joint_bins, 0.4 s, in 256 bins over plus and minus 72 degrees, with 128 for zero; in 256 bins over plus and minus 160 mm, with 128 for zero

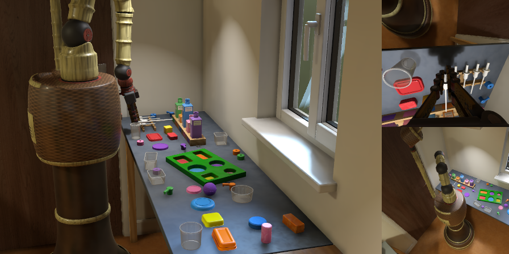R joints -40 21 61 104 5 -23 41, 329 243 841, 23 15 -96, 7 98 17, 6. Torso joints 396. Camera -247 -2188 1633, 32 89 -32, 94 -34 0

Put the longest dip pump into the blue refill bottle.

138 115 110 139 131 161 163 0 128
